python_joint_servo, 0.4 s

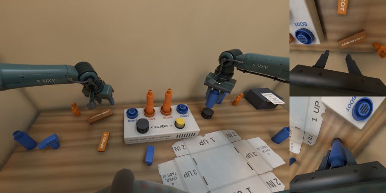R joints 97 57 -109 77 -84 79 -114, 520 -405 131, 0 -2 -100, 73 68 -1, 39. L joints 100 28 -114 88 -95 56 -134, 572 111 131, 33 -10 -94, 30 95 0, 54. Torso joints 366. Base. Head -8 41. Camera 113 -12 543, 75 -11 -65, -14 -99 0
right.servo_j([1.694, 0.989, -1.901, 1.340, -1.468, 1.375, -1.985])
right.gripper.move(0.039)
left.servo_j([1.742, 0.489, -1.996, 1.535, -1.662, 0.976, -2.344])
left.gripper.move(0.054)
torso.move(0.366)
base.move(0.000, 0.000, 0.000)
head.move(-0.141, 0.714)

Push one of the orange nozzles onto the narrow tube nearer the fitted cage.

right.servo_j([1.716, 0.860, -1.855, 1.442, -1.463, 1.423, -1.757])
right.gripper.move(0.034)
left.servo_j([1.732, 0.629, -2.000, 1.440, -1.640, 0.989, -2.399])
left.gripper.move(0.047)
